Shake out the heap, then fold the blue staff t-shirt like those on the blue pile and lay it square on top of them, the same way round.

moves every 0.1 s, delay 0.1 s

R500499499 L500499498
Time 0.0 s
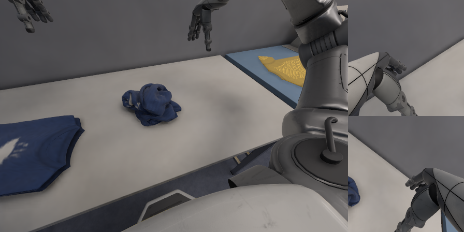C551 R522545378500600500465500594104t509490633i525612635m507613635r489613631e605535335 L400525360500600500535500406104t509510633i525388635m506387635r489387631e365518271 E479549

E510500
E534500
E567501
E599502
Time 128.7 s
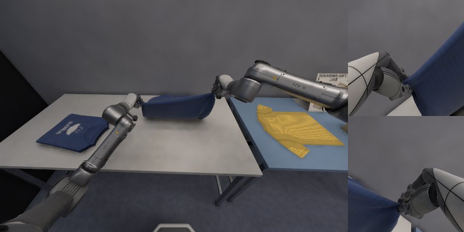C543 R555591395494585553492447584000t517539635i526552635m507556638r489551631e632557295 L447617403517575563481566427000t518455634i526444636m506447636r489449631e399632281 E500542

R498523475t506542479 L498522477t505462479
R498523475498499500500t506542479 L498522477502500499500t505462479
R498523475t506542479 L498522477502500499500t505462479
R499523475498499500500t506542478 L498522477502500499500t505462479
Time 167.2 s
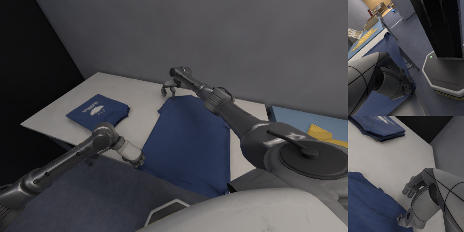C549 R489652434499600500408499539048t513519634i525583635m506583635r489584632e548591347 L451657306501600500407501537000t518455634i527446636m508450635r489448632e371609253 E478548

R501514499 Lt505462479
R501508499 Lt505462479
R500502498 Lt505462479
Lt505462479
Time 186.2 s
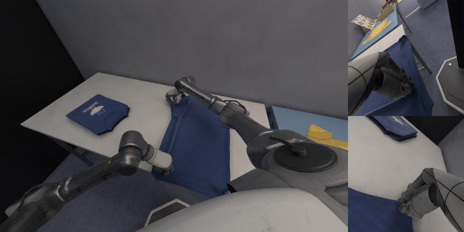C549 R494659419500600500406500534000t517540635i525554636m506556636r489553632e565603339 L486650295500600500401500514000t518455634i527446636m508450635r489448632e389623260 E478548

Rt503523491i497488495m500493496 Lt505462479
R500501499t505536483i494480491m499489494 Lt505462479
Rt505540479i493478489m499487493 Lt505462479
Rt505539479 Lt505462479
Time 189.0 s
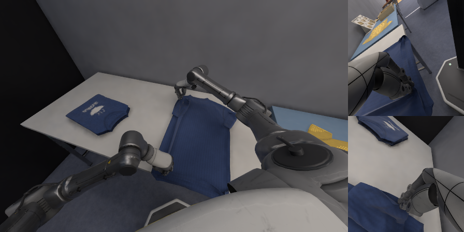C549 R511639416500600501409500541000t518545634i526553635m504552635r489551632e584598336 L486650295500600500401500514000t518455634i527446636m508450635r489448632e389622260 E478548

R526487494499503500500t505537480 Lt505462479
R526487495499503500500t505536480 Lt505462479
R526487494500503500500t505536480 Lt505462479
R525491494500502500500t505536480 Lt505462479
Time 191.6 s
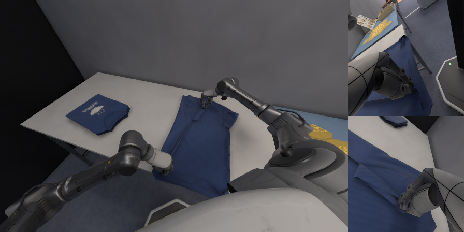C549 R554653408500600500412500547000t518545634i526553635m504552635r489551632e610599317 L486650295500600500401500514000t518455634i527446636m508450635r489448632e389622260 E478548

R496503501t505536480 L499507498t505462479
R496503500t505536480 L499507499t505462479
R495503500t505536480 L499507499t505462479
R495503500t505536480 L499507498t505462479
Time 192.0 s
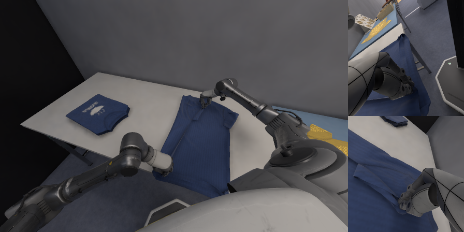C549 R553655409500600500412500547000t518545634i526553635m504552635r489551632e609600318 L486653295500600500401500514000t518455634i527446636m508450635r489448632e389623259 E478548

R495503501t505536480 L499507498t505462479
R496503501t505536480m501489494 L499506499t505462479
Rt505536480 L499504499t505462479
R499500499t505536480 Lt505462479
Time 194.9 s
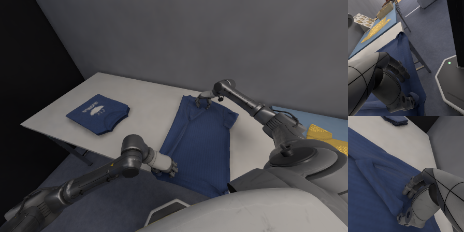C549 R551656409500600500412500547044t514521634i525581635m507581635r489581631e607601319 L486656295500600500401500514045t514480634i525419636m507419635r489419631e389624257 E478548

R505484499 L503486494
R505483498 L504484494
R505484498 L504485494
R505484499 L504485494
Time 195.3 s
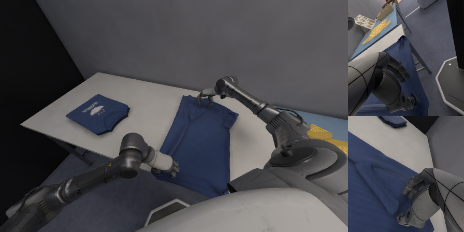C549 R553651409500600500412500547044t514521634i525581635m507581635r489581631e609599319 L487651293500600500401500514044t514480634i525419636m507419635r489419631e389623259 E478548

R506481493500502500500 L502482499500498500500
R507476479500505500500 L499477508500493500500
R508472468500508500500 L497473514500490500500
R508471463500509500500 L497471516500489500500e503493512
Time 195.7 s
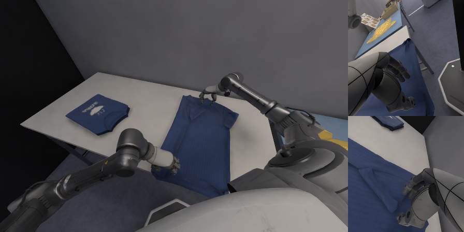C549 R556644406500600501413500550044t514521634i525581635m507581635r489581631e615595315 L488644294500600500400500509044t514480634i525419636m507419635r489419631e390621262 E478548

R508471464499509500500 L496471518500488500500
R508471465499509500500 L496472518500488500500
R507471465499509501500 L495472518500488500500
R507471464499509501500 L496471518500488500500
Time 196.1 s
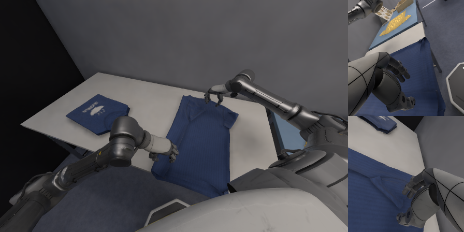C549 R559630390500600501422500563044t514521634i525581635m507581635r489581631e627588303 L486630303500600500400500490044t514480634i525419636m507419635r489419631e390618268 E478548

R506476470499507500500 L497476514501490500500
R503487483 L498488506
hold
L499500500
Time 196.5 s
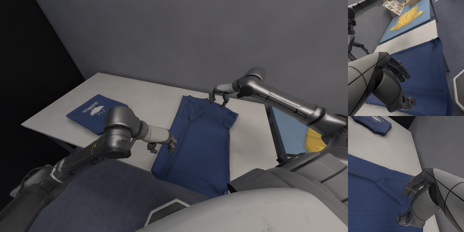C549 R561623380500600501427500569044t514521634i525581635m507581635r489581631e634582295 L485623308500600500402500479044t514480634i525419636m507419635r489419631e391614273 E478548

hold
L500499498
L500499497500500500500
R500498498 L499499497
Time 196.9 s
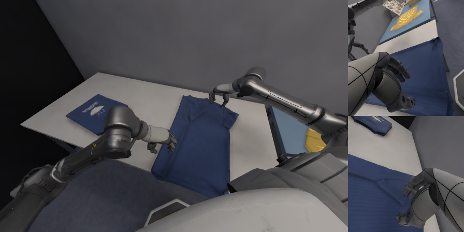C549 R561623380500600500427500568044t514521634i525581635m507581635r489581631e634582295 L485623308500600500402500479044t514480634i525419636m507419635r489419631e391614273 E478548

R500498498
hold
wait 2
B500501497
B500502491
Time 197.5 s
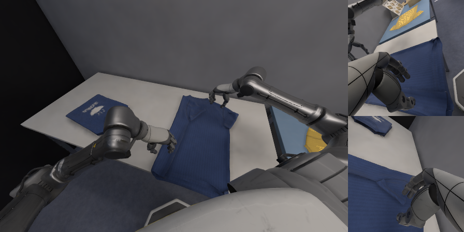C549 R561623380500600500427500568044t514521634i525581635m507581635r489581631e634581295 L485623308500600500402500479044t514480634i525419636m507419635r489419631e391614273 E478548

B499504483
B499505475
B499507467
B499509461
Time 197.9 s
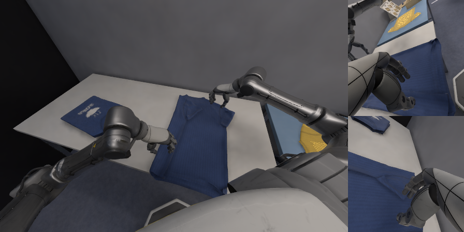C549 R562623380500600500427500568044t514521634i525581635m507581635r489581631e634581294 L485623308500600500402500479044t514480634i525419636m507419635r489419631e391614272 E478548

B499510454
B499511447
B498513442
B498515436
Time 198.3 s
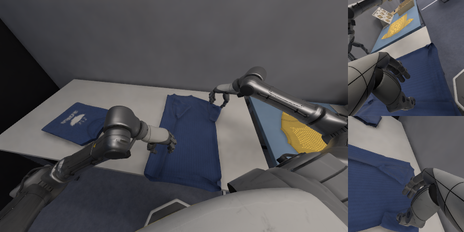C549 R562623380500600500427500568044t514521634i525581635m507581635r489581631e634581295 L485623308500600500402500479044t514480634i525419636m507419635r489419631e391614273 E478548

B498515431
B499516427
B499517423
B498518419
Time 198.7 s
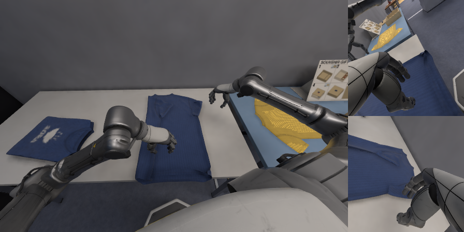C549 R561622380500600500427500568044t514521634i525581635m507581635r489581631e634581295 L485623308500600500402500479044t514480634i525419636m507419635r489419631e390614273 E478548

B498518417
B498519416
B498519414
B498519413
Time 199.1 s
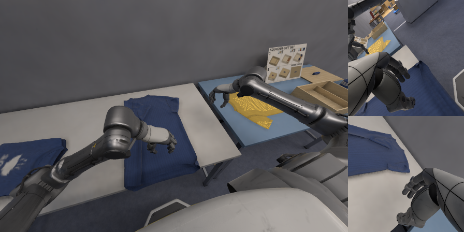C549 R561623380500600500427500568044t514521634i525581635m507581635r489581631e634581295 L485623308500600500402500479044t514480634i525419636m507419635r489419631e390614273 E478548

B499519414
B499519415
B498518416
B498518419
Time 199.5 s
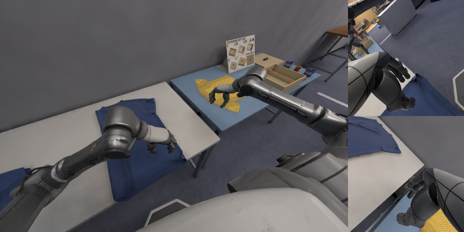C549 R561623380500600500427500568044t514521634i525581635m507581635r489581631e634582295 L485623308500600500402500479044t514480634i525419636m507419635r489419631e390614273 E478548

B498517422
B498517425
B499516429
B499515434
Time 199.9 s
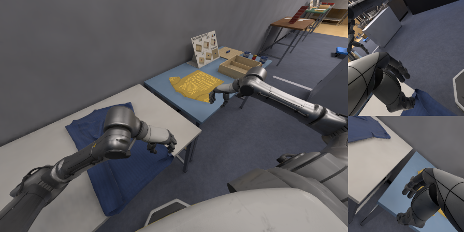C549 R561623380500600500427500568044t514521634i525581635m507581635r489581631e634582295 L485623308500600500402500479044t514480634i525419636m507419635r489419631e390614273 E478548

R499499499 B499513439
B498512445
B498511451
B499509458
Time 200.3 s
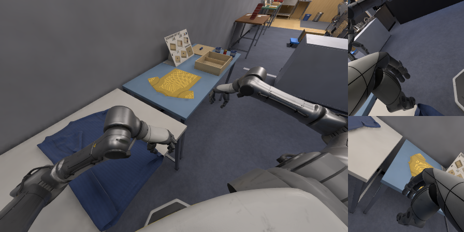C549 R562623380500600500427500568044t514521634i525581635m507581635r489581631e634582294 L485623308500600500402500479044t514480634i525419636m507419635r489419631e391614273 E478548

B499507465
L499500499 B499506472
B499505479
B500503487
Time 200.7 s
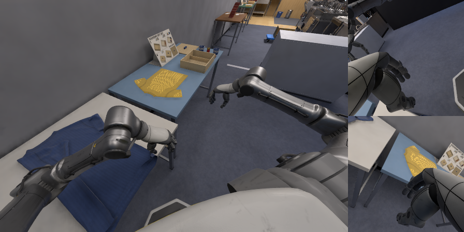C549 R562623380500600500427500568044t514521634i525581635m507581635r489581631e634582295 L485623308500600500402500479044t514480634i525419636m507419635r489419631e391614273 E478548

hold
hold
hold
hold
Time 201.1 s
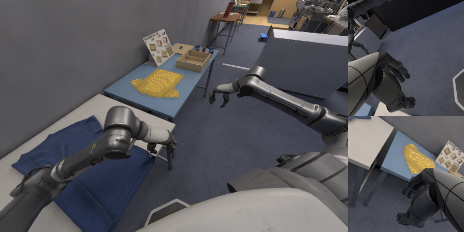C549 R562623380500600500427500568044t514521634i525581635m507581635r489581631e634582295 L485623308500600500402500479044t514480634i525419636m507419635r489419631e391614273 E478548

hold
E508500
E531500
E564500
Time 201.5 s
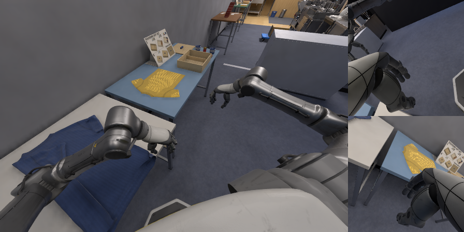C549 R564623379500600500428500569044t514521634i525581635m507581635r489581631e635581293 L486623308500600500402500481044t514480634i525419636m507419635r489419631e391614274 E479548

E598500
E620500
E625500
E611500
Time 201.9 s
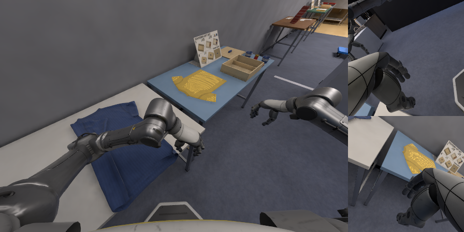C549 R616623341500600500461500592044t514521634i525581635m507581635r489581631e648581234 L517623306500600500402500520044t514480634i525419636m507419635r489419631e417614312 E502548

E582500
hold
hold
hold
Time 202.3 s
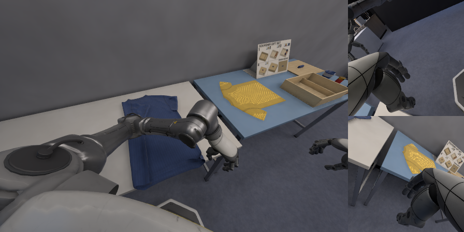C549 R647623295500600500494500600044t514521634i525581635m507581635r489581631e641582183 L542623294500600500414500552044t514480634i525419636m507419635r489419631e449614334 E521548

hold
hold
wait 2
R488499502500495500500t499497500i500504500m500503500r500504500 L494499516501496500500
R477500504500491500500t499496500m500504500 L490499533502492500500
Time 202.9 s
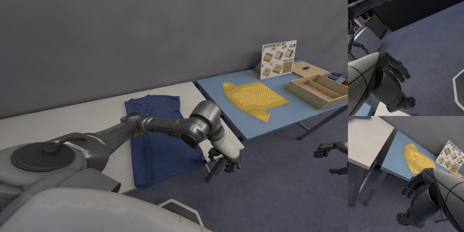C549 R647623293500600500494500600044t514521634i525581635m507581635r489581631e641582181 L542623294500600500415500553044t514480634i525419636m507419635r489419631e450614334 E522548

R471500505500489500500r500504500 L487500541502490499500
R471500505500488500500 L487500540502490499500
R472500505500488500500 L487499540502490499500
R473500505500489500500 L488499540503490500500
